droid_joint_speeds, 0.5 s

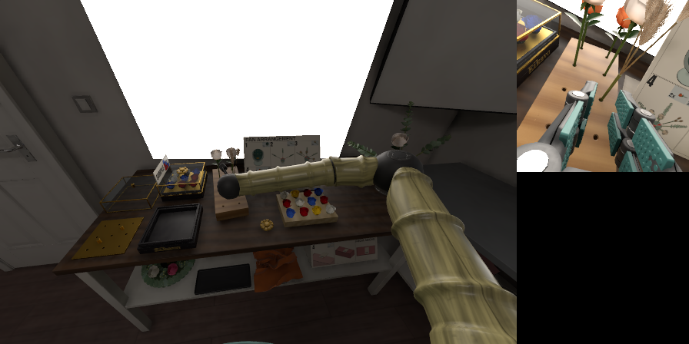R joints 98 11 77 108 33 73 -91, 763 238 914, 82 25 -52, 35 -93 9, 26. Torso joints 527. Base. Camera 138 14 1395, 82 13 -55, 16 -99 0

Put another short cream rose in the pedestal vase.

[-0.11, -0.22, 0.05, -0.46, 0.00, -0.32, -0.04, 0.77, -0.002, 0.000, 0.000, 0.000]
